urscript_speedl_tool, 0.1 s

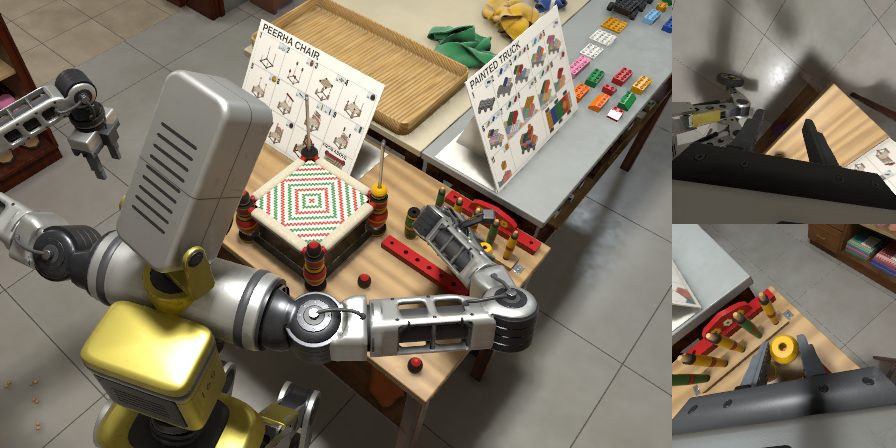R 327 1066 774, 66 72 22, 32 0 -95, 37. L -501 957 928, 0 100 0, 27 0 96, 54. Base. Camera 1899, 0 78 62, 100 0 0

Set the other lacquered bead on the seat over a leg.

speedl(in_tool([0.090, -0.093, -0.192, 0.00, 0.00, 0.00]), a=5) # right
rq_move(191) # right
speedl(in_tool([0.000, 0.000, 0.000, 0.00, 0.00, 0.00]), a=5) # left
rq_move(130) # left
set_base([0.000, 0.000, 0.00])
